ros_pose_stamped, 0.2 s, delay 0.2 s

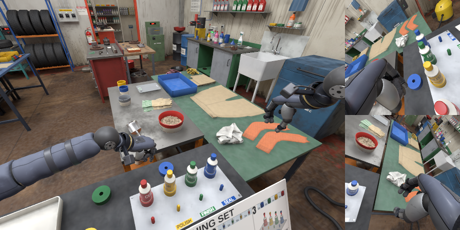R 537 -343 1221, 1 0 -100, 100 4 1, 32, tips 15 23 124, 24 71 126, 6 71 125, -10 41 66, -22 40 59. L 539 91 1035, 5 -10 -99, -63 77 -11, 0, tips 21 -44 80, 17 -48 125, 6 -44 74, -10 -40 67, -22 -39 59. Base. Head 0 35. Camera 138 0 1539, 82 0 -57, 0 -100 0
right_pose: {position: {x: 0.5373, y: -0.3435, z: 1.2212}, orientation: {x: 0.692, y: 0.722, z: 0.004, w: 0.002}}
right_gripper: {position: 0.0324}
right_thumb: {thumb_x: 0.0154, thumb_y: 0.0233, thumb_z: 0.1244}
right_index: {index_x: 0.0238, index_y: 0.0707, index_z: 0.1255}
right_middle: {middle_x: 0.0063, middle_y: 0.0707, middle_z: 0.1249}
right_ring: {ring_x: -0.0098, ring_y: 0.0407, ring_z: 0.0656}
right_little: {little_x: -0.0216, little_y: 0.0395, little_z: 0.0595}
left_pose: {position: {x: 0.5393, y: 0.0908, z: 1.0347}, orientation: {x: -0.333, y: 0.941, z: -0.056, w: 0.009}}
left_gripper: {position: 0.0000}
left_thumb: {thumb_x: 0.0207, thumb_y: -0.0437, thumb_z: 0.0803}
left_index: {index_x: 0.0171, index_y: -0.0482, index_z: 0.1246}
left_middle: {middle_x: 0.0058, middle_y: -0.0439, middle_z: 0.0743}
left_ring: {ring_x: -0.0103, ring_y: -0.0400, ring_z: 0.0665}
left_little: {little_x: -0.0221, little_y: -0.0389, little_z: 0.0595}
base: {forward: 0.0000, left: 0.0000, turn_left: 0.000}
head: {pan: -0.001, tilt: 0.612}

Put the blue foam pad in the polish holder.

right_pose: {position: {x: 0.5372, y: -0.3433, z: 1.2211}, orientation: {x: 0.692, y: 0.722, z: 0.004, w: 0.002}}
right_gripper: {position: 0.0326}
right_thumb: {thumb_x: 0.0155, thumb_y: 0.0240, thumb_z: 0.1245}
right_index: {index_x: 0.0237, index_y: 0.0707, index_z: 0.1255}
right_little: {little_x: -0.0216, little_y: 0.0396, little_z: 0.0593}
left_pose: {position: {x: 0.5839, y: 0.0701, z: 1.0067}, orientation: {x: -0.245, y: 0.970, z: 0.001, w: -0.004}}
left_thumb: {thumb_x: 0.0208, thumb_y: -0.0442, thumb_z: 0.0804}
left_index: {index_x: 0.0176, index_y: -0.0476, index_z: 0.1248}
left_middle: {middle_x: 0.0058, middle_y: -0.0439, middle_z: 0.0742}
left_ring: {ring_x: -0.0103, ring_y: -0.0400, ring_z: 0.0664}
left_little: {little_x: -0.0221, little_y: -0.0389, little_z: 0.0594}
head: {pan: 0.002, tilt: 0.613}
